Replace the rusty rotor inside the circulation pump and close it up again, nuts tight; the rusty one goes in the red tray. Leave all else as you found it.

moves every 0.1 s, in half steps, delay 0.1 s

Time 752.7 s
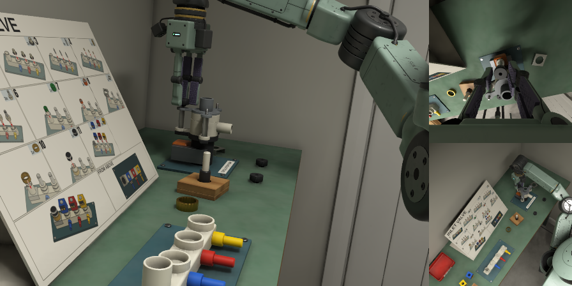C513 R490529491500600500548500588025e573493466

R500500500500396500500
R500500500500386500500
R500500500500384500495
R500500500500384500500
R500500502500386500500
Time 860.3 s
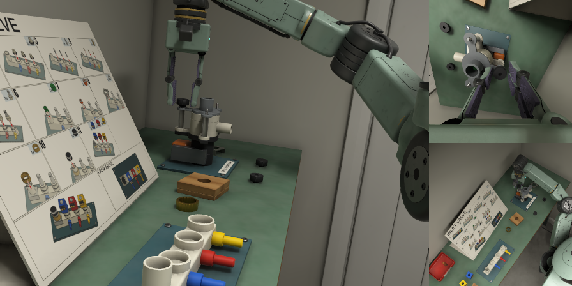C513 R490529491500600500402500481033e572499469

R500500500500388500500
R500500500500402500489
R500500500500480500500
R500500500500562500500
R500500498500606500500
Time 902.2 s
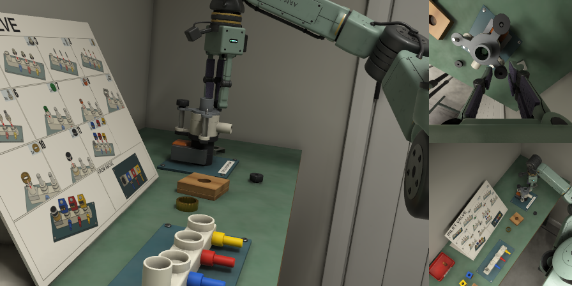C513 R508529499500600500440500580032e587500469

R500500500500386500500
R500498500500402500489
R500502500500480500500e500498500
R500500500500562500500
R500498500500604500500
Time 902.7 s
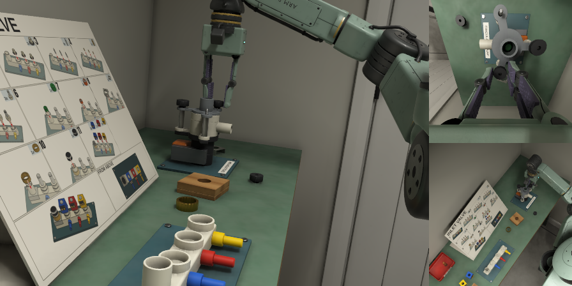C513 R508529500500600500406500533025e588499469

R500498500500614500500
R500498500500614500500
R500498500500616500496e499492496
R500498500500612500500e498500500
R500498500500614500500e498504502
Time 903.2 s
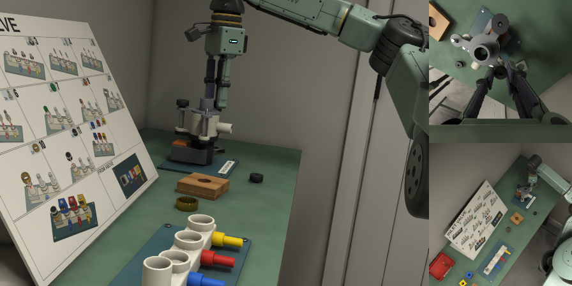C513 R508529500500600500480500598025e588496467

R500498500500612500500
R500498500500614500500e500496498
R500498500500616500500e498500500
R500498500500614500500e498506502
R500498500500612500500e498504502
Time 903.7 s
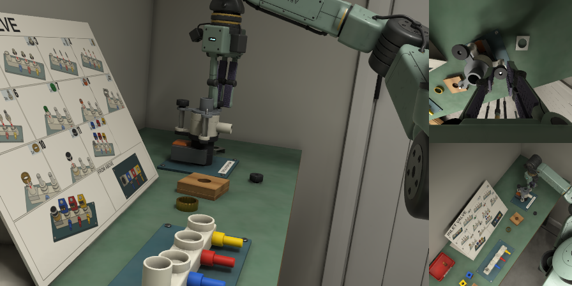C513 R508529500500600500574500567024e588496467

R500498500500612500500e500498500
R500498500500614500500e500498500
R500498500500614500500e500500500
R500498498500614500500e500498498
R500498498500614500500e500500500
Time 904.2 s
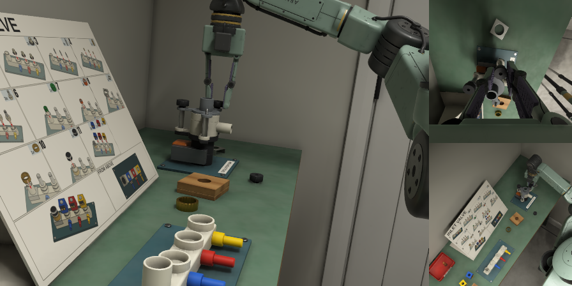C513 R508529500500600500596500471024e588496467

R500498498500614500500e500500500
R500498498500596500510
R500498498500520500507e498506502
R500498500500440500500
R500502502500394500500
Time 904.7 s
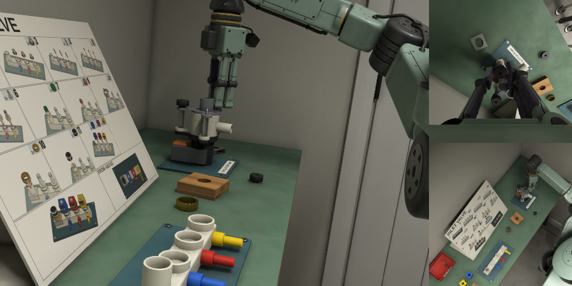C513 R508529499500600500563500422032e588497468

R500502502500386500500
R500500500500388500500e498506502
R500500500500386500500e500500500
R500500500500386500500
R500500500500386500500e498506502
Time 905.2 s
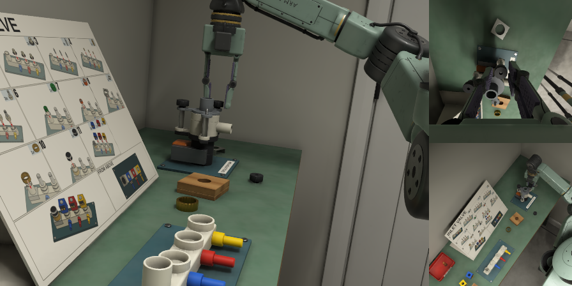C513 R508529499500600500599500514032e587500469

R500500500500388500500e503490495
R502500500500388500500
R502500500500386500500
R500502500500384500500e500500500
R498500500500388500500
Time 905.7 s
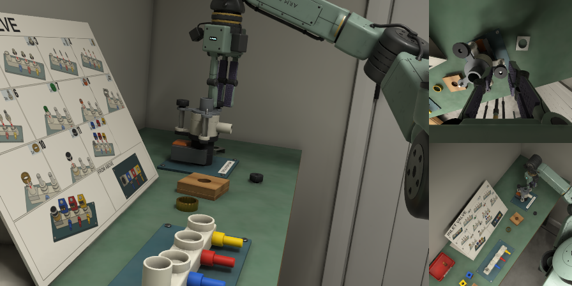C513 R508529500500600500538500593032e587500469

R500498500500388500500e498502500
R500500500500388500500e502492498
R500500500500386500500
R500500500500388500500
R500502500500386500500e500502500
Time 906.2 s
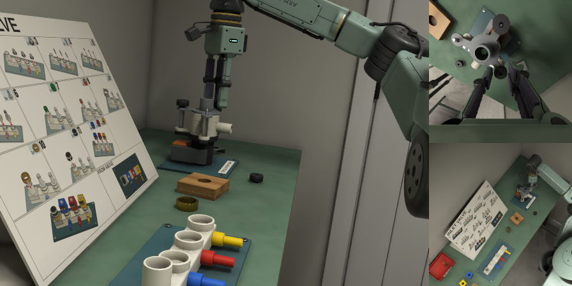C513 R508529499500600500440500580032e587500469

R500500500500386500500e503488494
R502498500500402500490
R500500500500480500500
R500502500500560500500
R500500500500604500500
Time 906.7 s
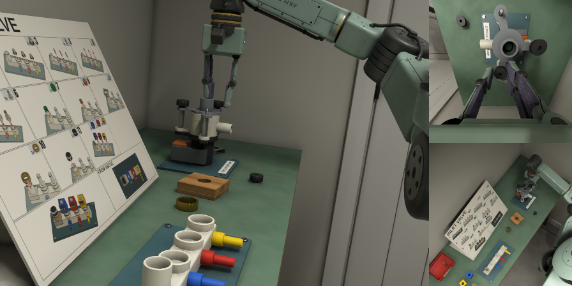C513 R508529499500600500406500533025e587498468

R500500500500614500500
R500500500500614500496e503484494
R500500500500612500500e502498500
R500500500500612500500e500502502
R500500500500614500500e500498500
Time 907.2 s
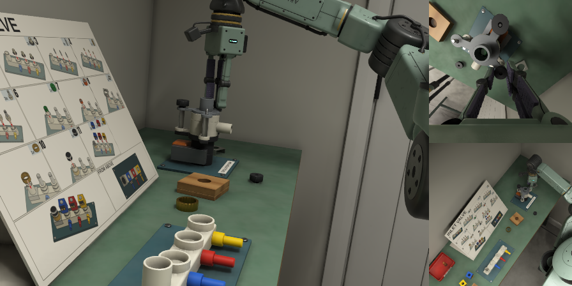C513 R508529499500600500479500598024e588496467

R500500500500614500500e500496498
R500500500500616500500e500500500
R500500500500614500500e500500500
R502500500500614500500e498502502
R502500500500616500500e500500500
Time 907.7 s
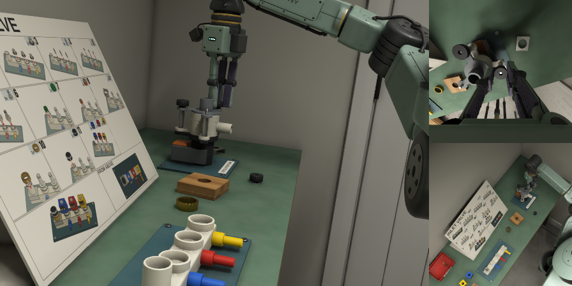C513 R508529500500600500574500567024e588496467

R502500500500612500500e500498500
R500500498500614500500e498500500
R500500498500614500500e498502502
R500500498498614500500
R500500498498614500500e500500500
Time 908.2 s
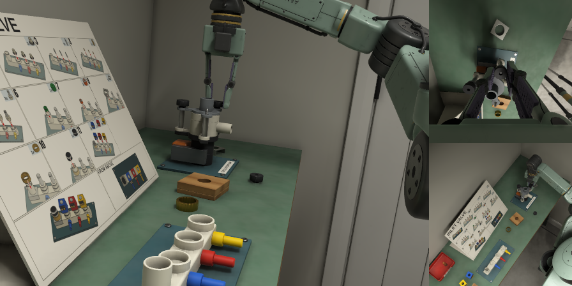C513 R508529500500600500596500471024e588495467

R500500498500614500500e498502500
R500500498500606500500
R500500498500570500500e500496498
hold
hold
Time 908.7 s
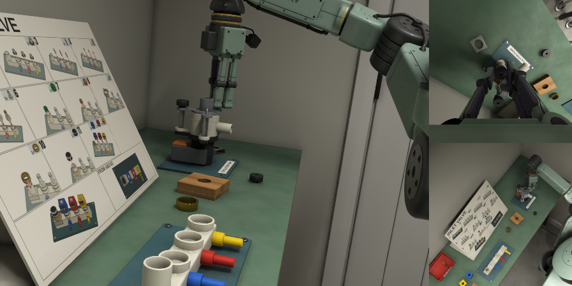C513 R508529500500600500544500410024e588495467

hold
R500500498498454500510
R500500498498408500507
R498500498500386500500
R498500500500384500500
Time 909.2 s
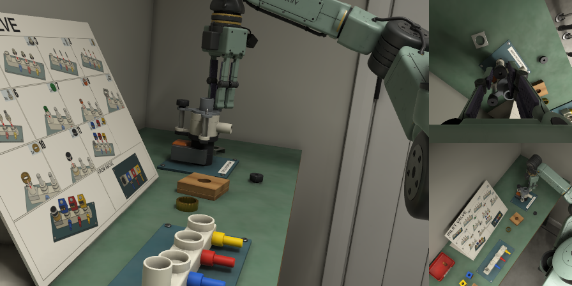C513 R508529499500600500577500436032e588498468

R500500500500386500500
R500500500500388500500e502498500
R500500500500386500500
R502498500500388500500
R500502502500388500500e502498498
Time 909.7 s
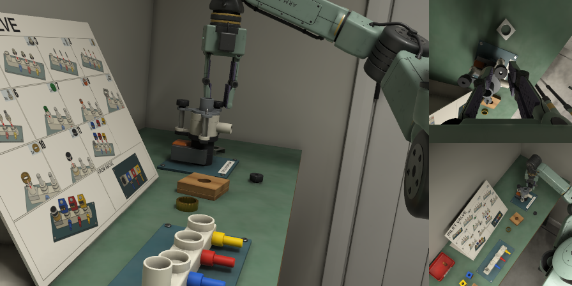C513 R508529499500600500594500534032e587500469

R500500500500386500500
R500498500500388500500
R500502500500386500500e502500500
R500502500500386500500e505490495
R502498500500386500500
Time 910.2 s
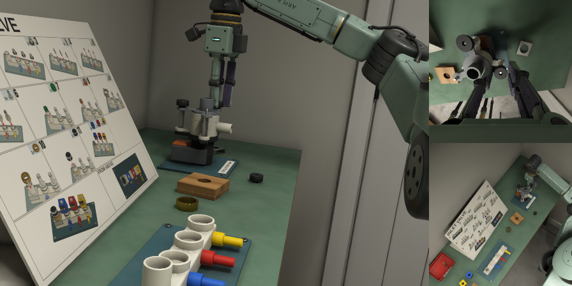C513 R508529500500600500518500598032e587499469

R500500500500388500500e500500500
R498502500500384500500e502494498
R500498500500386500500
R500500500500386500500e499508504
R500502500500386500500e502494498
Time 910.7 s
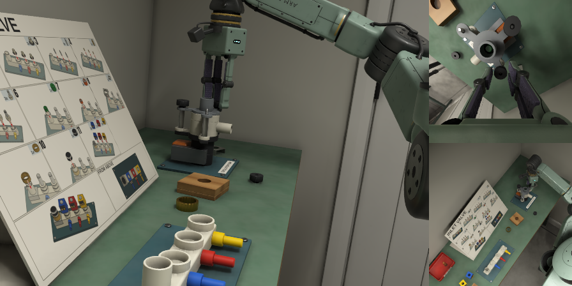C513 R508529499500600500425500566032e587500469

R500500500500402500490
R500498500500480500500
R500500500500562500500
R500500500500606500500
R500500500500614500500
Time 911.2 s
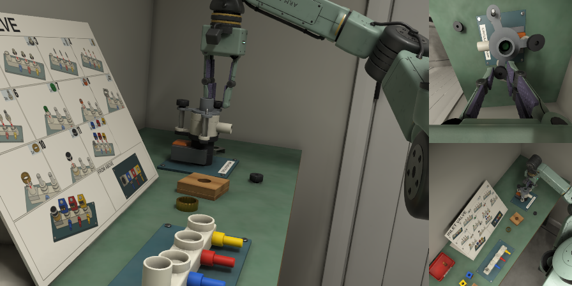C513 R508529499500600500414500551025e588497468

R500500500500612500500e501488496
R500500500500614500496e500498500
R500500500500614500500
R500500500500612500500e500498498
R500500500500612500500e500502500
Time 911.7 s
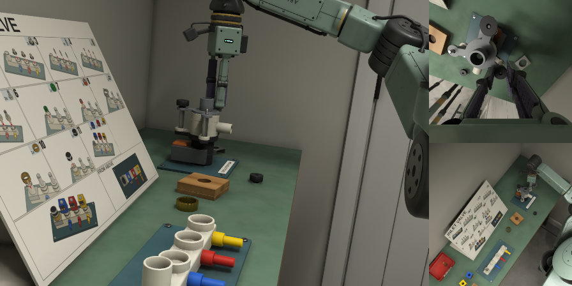C513 R508529500500600500501500600024e588495467

R500500500500612500500e500506502
R500500500500614500500e500504502
R500500500500476500505e500498500
hold
R500500500500448500500
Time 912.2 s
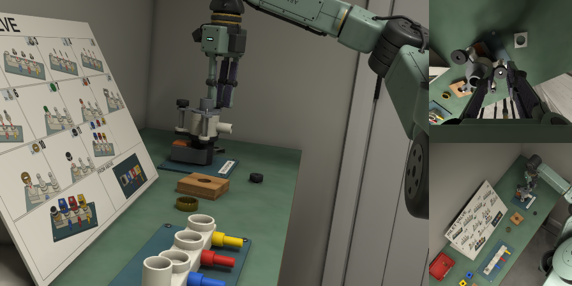C513 R508529500500600500548500588025e588495467

hold
hold
R500500500500522500490e498506502
R500500500500542500500
R500500500500550500500
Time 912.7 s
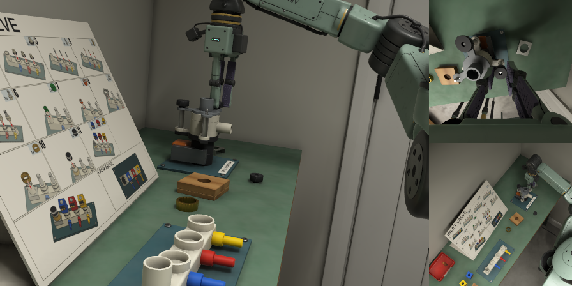C513 R508529500500600500548500588024e588496467

R500500500500554500500e500496498
R500500500500556500500e498504502
R500500500500550500500
R500500500500534500500
hold
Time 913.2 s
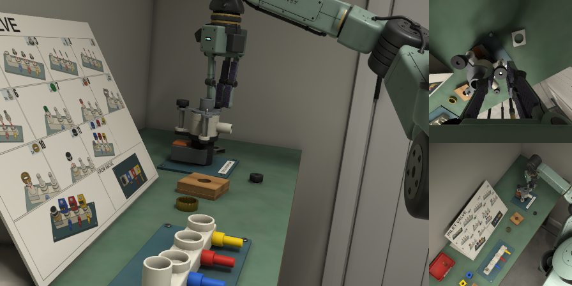C513 R508529500500600500580500560024e588495467

hold
R500500498500518500500
R500500498500534500500e498504502
R500500500500542500500
R500500500500540500500
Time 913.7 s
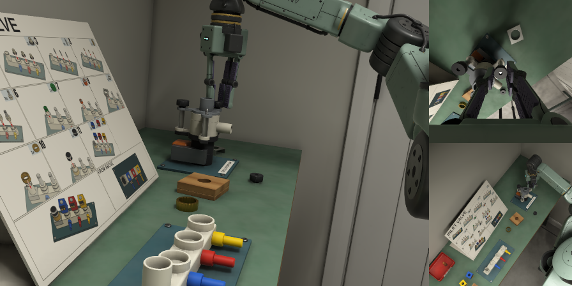C513 R508529500500600500589500545024e588496467

R500500500500528500500
hold
hold
R500500500500502500510
R500500500500502500509
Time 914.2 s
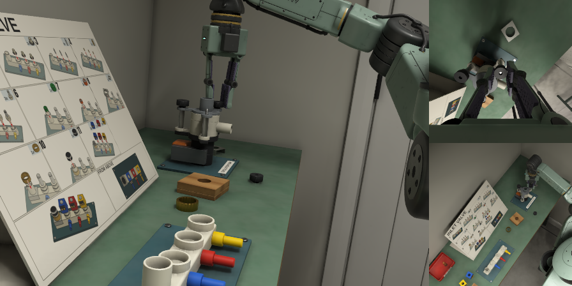C513 R508529500500600500595500531024e588495467

hold
hold
hold
hold
R501474496500498500500e492504503
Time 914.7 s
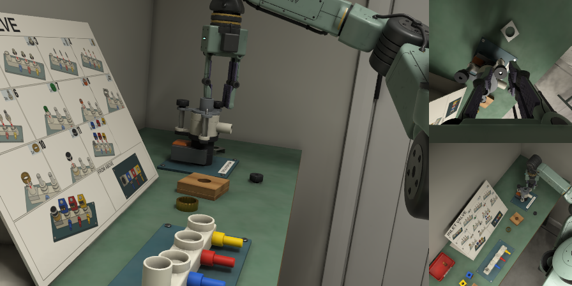C513 R508529500500600500595500530033e588495467

R505450491500496500500e490506503
R516444473500494500500e506496497
R532460455500492500505e528498496
R544492437500492500500e557502492
R550528426500492500500e579500485
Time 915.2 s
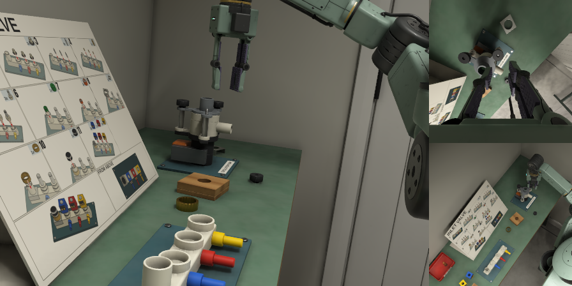C513 R514520491500600501594500535037e593495466

R550556426498492498500e583508484
R547570431498490498500
R542580438498490500500
R539584444498492500500
R530582455498492500500
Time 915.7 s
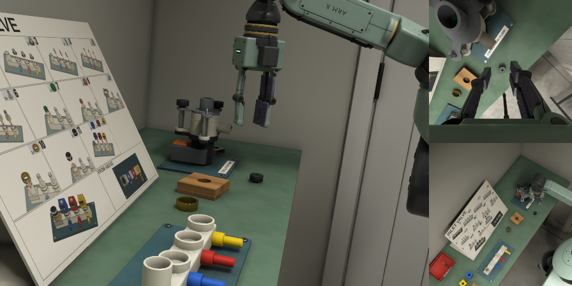C513 R526537474500600501590500543038e613502463

R523578464498492498500
R513558478
R509540489498498500500
R504518497
R500506500
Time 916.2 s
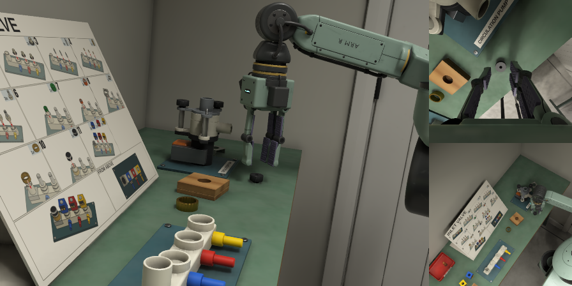C513 R530551468500600500589500546038e618509463

hold
hold
R500510500
R502520500
R500524500
